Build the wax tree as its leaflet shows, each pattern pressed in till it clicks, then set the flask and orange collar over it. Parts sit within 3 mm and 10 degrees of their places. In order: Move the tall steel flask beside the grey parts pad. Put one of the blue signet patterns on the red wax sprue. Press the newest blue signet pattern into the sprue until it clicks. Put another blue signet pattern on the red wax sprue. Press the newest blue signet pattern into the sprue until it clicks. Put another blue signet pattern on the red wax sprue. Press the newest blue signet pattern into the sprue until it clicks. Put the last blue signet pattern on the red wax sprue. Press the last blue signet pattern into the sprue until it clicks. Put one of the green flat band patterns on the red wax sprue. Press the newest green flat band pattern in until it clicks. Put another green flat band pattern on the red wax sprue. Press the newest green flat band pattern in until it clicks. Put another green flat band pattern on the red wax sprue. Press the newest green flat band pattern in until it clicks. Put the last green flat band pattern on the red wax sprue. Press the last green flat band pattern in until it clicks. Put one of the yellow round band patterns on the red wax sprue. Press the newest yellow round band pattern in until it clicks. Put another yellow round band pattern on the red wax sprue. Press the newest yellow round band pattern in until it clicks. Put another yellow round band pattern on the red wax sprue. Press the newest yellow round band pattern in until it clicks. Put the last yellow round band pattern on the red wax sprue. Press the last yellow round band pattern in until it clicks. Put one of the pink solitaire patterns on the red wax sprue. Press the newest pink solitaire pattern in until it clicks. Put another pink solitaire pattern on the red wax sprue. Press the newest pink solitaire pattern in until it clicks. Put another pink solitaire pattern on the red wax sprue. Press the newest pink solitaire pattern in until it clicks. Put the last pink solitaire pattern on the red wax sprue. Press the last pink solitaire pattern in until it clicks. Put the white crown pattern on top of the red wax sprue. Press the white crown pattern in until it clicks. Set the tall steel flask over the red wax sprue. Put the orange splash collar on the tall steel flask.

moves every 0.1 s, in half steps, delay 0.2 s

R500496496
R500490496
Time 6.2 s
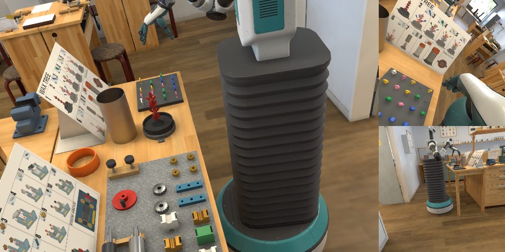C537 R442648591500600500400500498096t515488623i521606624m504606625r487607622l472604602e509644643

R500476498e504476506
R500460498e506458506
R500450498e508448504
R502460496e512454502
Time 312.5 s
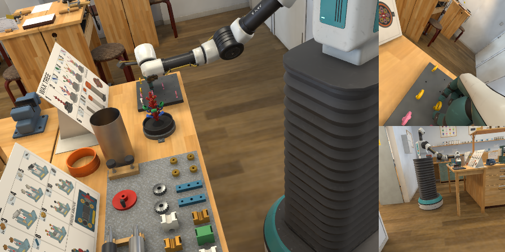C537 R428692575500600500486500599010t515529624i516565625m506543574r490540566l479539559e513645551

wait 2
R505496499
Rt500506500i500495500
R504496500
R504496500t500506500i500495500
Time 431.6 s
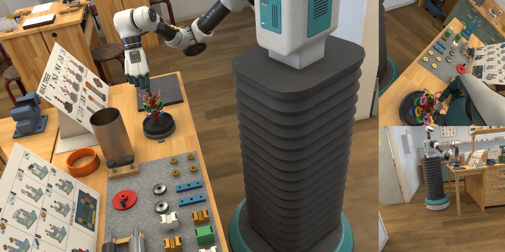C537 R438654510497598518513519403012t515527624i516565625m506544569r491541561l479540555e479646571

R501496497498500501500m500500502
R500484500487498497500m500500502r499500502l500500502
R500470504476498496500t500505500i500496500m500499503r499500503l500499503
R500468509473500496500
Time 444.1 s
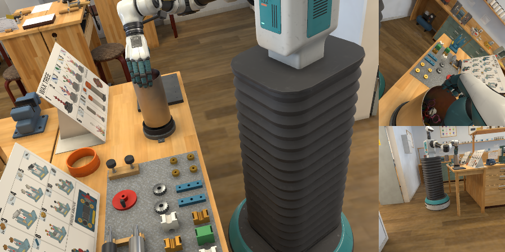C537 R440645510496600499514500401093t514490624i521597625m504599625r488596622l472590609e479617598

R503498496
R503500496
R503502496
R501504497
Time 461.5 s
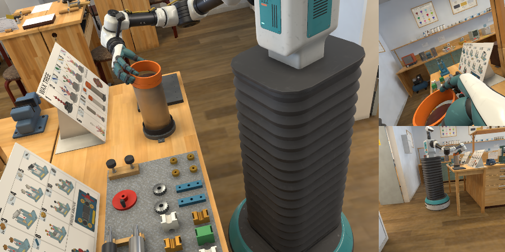C537 R436638510579543456461480410092t513488623i521589627m504601626r488597622l473593608e477627591

R502506499490498485500
R500504500492498488500
hold
R502498499499500498500
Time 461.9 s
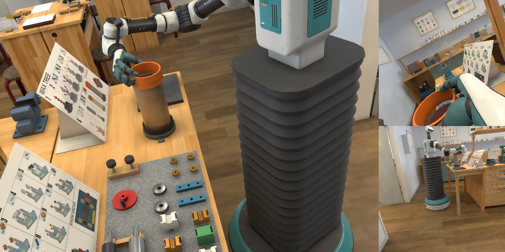C537 R436639511583532454459478411092t514488623i521589627m504601626r488597622l473593608e477631588

hold
hold
R503498501497500499500
R503500501495500498500
R502504499
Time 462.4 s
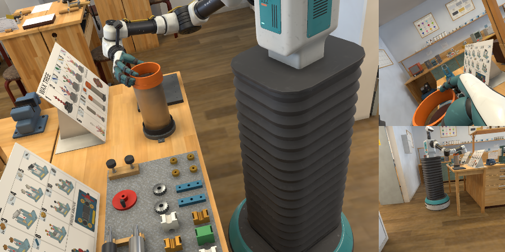C537 R436639511583531454459478412092t514488623i521589627m504601626r488597622l473593608e477631588

R502510499
R502514499
R502518499500500500500
R502522499
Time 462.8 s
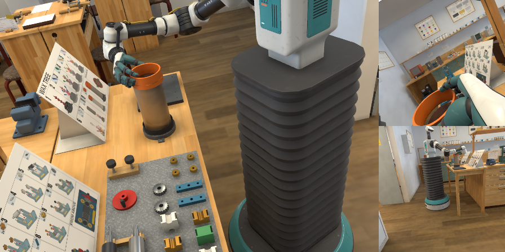C537 R436641511583529453459476412091t517489623i521589627m504601626r488597622l473593608e478632587

R503522501t491515503r500496501
R503518501t487515502r501496501
Rt490518504m499488500r500498500
hold
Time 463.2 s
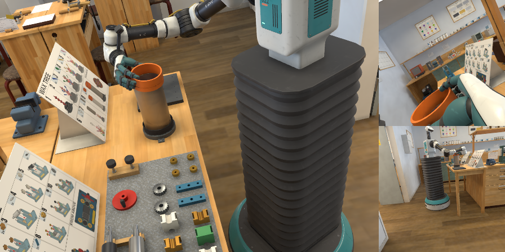C537 R436643511584528453459476412090t526491624i523590627m505602625r487598622l473593608e478634585

hold
hold
R501498497
R501486497
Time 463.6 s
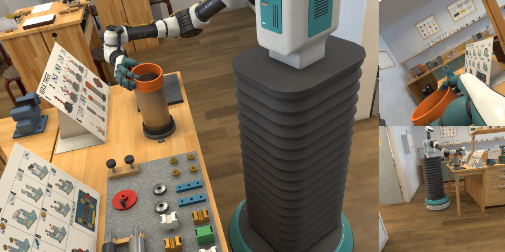C537 R436643511584529454460476412089t528493625i523592626m504604625r487599621l473593608e478634585

R501474497
R501468497t495517503i499500500
R504476498t500517503
Rt503518503
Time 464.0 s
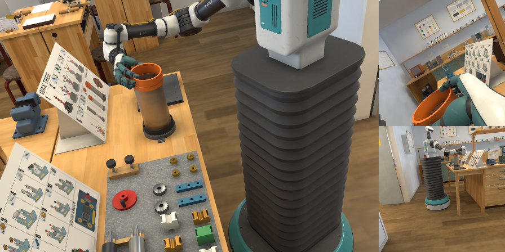C537 R436641511584529453459477412089t521492625i521590627m503603625r487600621l473593608e478632587

hold
hold
R502502495
R500508491
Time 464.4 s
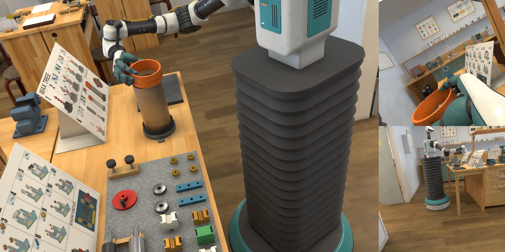C537 R436638511583529453459476412089t524493625i521591627m503603625r487600621l473593608e477631588

R500508491t500517503r500497501
R502506495
R504504498
R504506498
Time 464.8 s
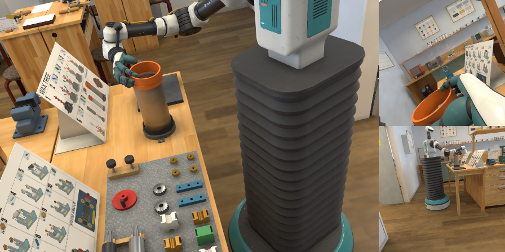C537 R436640510584529453459476412089t525493625i521591627m503603625r486599621l473593608e477633586

R502510499
R502514499
R502516499
R504516498t495516503i500499501r500498500
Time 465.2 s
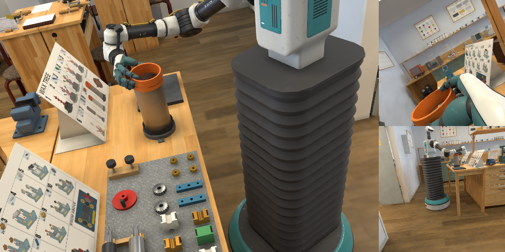C537 R436642510583529453459476412088t526494625i521591627m503603625r486599622l473593608e478634586

R502514499500500500500t491515503m500486501
Rt486514503i498496501m500485501
hold
Rt483513502i498495500r501497500
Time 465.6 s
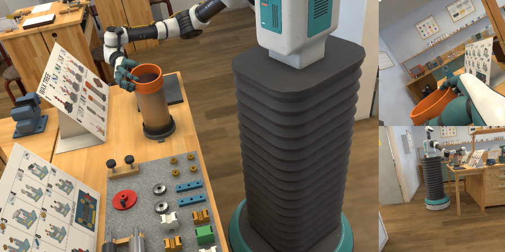C537 R436644510584528453459476412088t534496625i523593627m503604625r486599622l473593608e478635584

Rt482513503
R503502501t483514503i498497500m501486501
R503490501
R502476499
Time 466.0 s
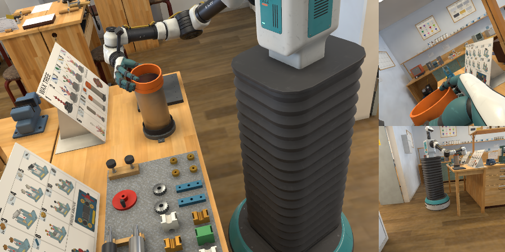C537 R436644510584528453459475412087t533496625i523591627m503604625r487599621l473593608e478635584

R503466496t491515503i499500500r501496501
R503468496t500516503
Rt504517503
R504492498t505517503m500487501r500497501
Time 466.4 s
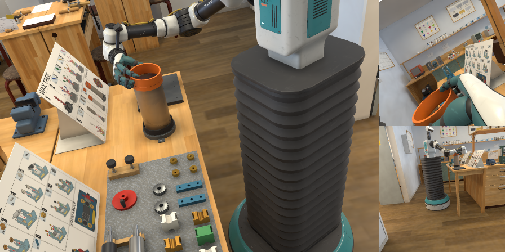C537 R436640510584528453459476412088t521493625i521589627m503604625r486600621l473593608e477633586

hold
hold
R500502504497500499500
R498504510492500497500
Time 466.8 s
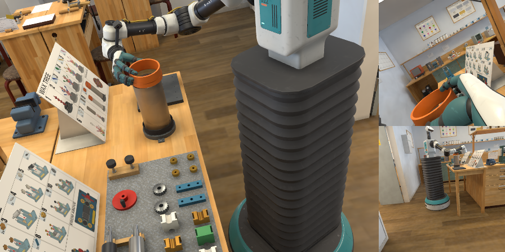C537 R436638510584528453459476412087t529495625i521590627m502604625r486599622l473593608e477632587

R496506511492502497500
R496506511492502497500
R497508513492500497500
R498506510492500497500
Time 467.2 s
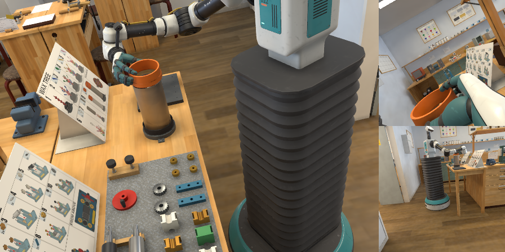C537 R435639511584525451458473413087t529495625i521590627m502604625r486599622l473593608e477632587

R498502505495500498500
hold
hold
hold
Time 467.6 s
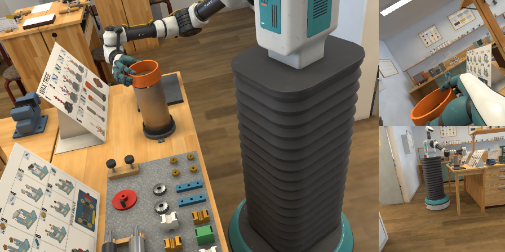C537 R434641514584521450457469415087t529495625i521590627m502604625r486599622l473593608e477633586

R504496498498502501500
hold
R504502498t499515502i500499500m500486500r500499500
R504510498
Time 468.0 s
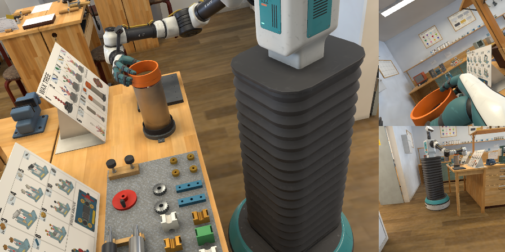C537 R434641514583521449457468416087t529495625i521590627m502604625r486599622l473593608e478633586

R504514498
R504516498
R504516498
R502514499
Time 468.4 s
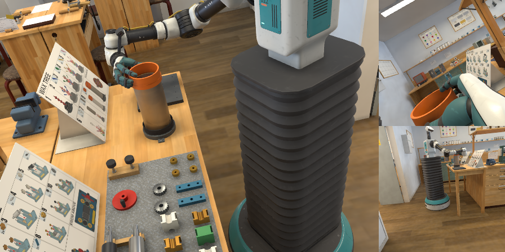C537 R434644513583521449456468416086t530495625i521589627m501603625r485599622l473593608e478635585

R502508499
R502500499499500503500
hold
Rm502487501r499498500
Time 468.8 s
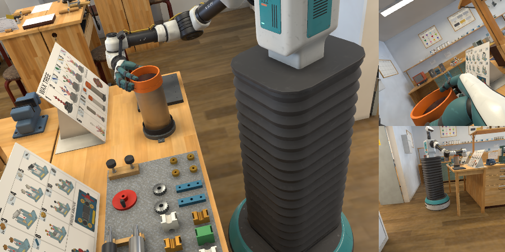C537 R434646514583521449457468416086t530495625i521589627m501603625r485599622l473593608e478636584

hold
Rt499508502m501493501r500499500l500501500
Rt500499500m499500500r501500500l500501500
R504498498t500498500i500502500m500502500r501503500l500502499
Rt500497499i500505500m500504499r500505500l500503499
Rt497492497i500514498m501510496r500512497l499512494
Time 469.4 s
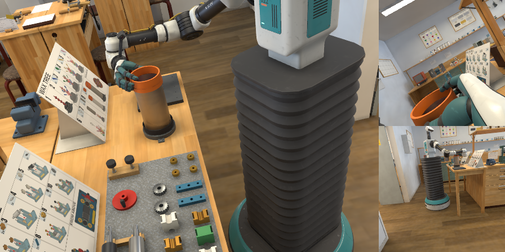C537 R434646514583522449457467416088t530494625i521589627m501604625r485599621l472593608e478636584

Rt492485493i500521493m502512494r501515495l499520488
Rt489487494i500515494m502508496r502511495
Rt490493496i500513493m502503498
Ri500506496
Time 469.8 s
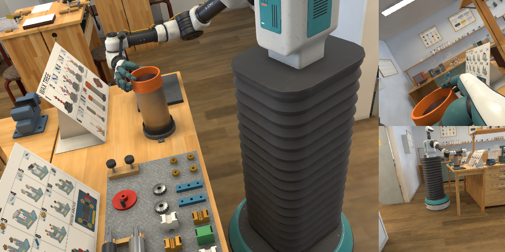C537 R434646514583522449457467416096t527486622i521603625m501614621r485611619l472604603e478636584

Rt497500499i500504498m501499500
hold
hold
R502492499t500499500
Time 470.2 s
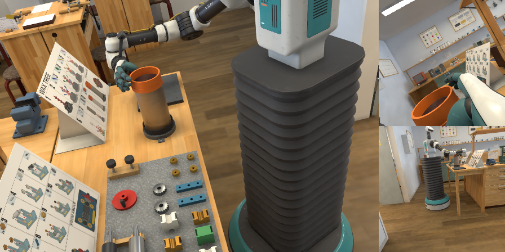C537 R434646513583522449457467416096t517479618i521615618m503616619r487616616l472611597e478636584

R498484501
R498476501t499493496i500507495m500507495r501507495l500504496
R500470500t500494496
R502464508t498495496i500505496r500506496l500504496
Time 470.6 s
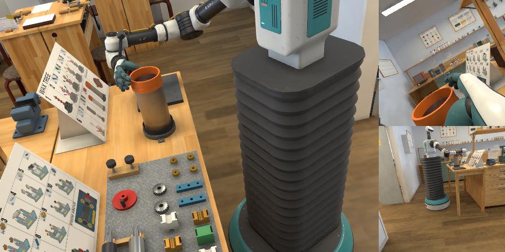C537 R434645514583522449457468416096t516478618i521616618m504616619r487616616l472611597e478635584

R502458526t499498498
R502452553l499504497
R500450576
R499450583l499504496
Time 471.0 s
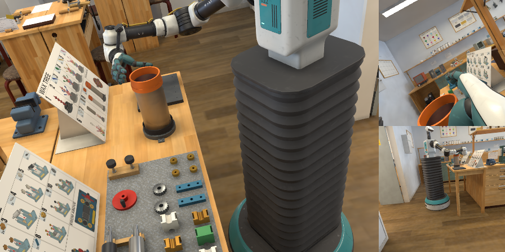C537 R434639516583522449457468416096t514472614i521622614m504623614r487623611l473613596e478631588

R502454575l499504496
R503460559
R504468543
R503478523
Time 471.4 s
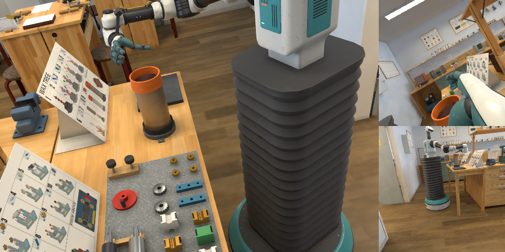C537 R433629532583522449457467416096t515471613i521622613m504623614r487623611l472616594e478618598

R502488508
hold
hold
hold
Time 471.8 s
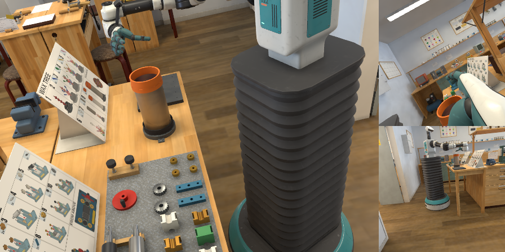C537 R433625538583522449457467416096t515471613i521622613m504623614r487623611l472617592e479612601

hold
hold
hold
hold
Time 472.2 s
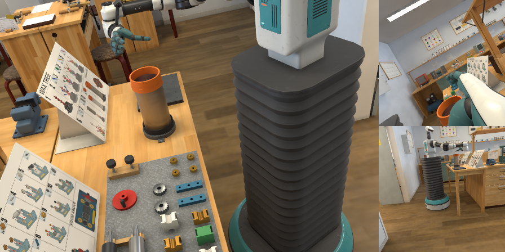C537 R433625538583522449457467416096t515471613i521622613m504623614r487623611l472617592e479612600

hold
hold
hold
hold
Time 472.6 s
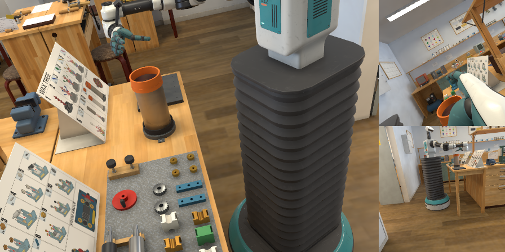C537 R433625538583522449457467416096t515471613i521622613m504623614r487623611l472618592e479612600

done
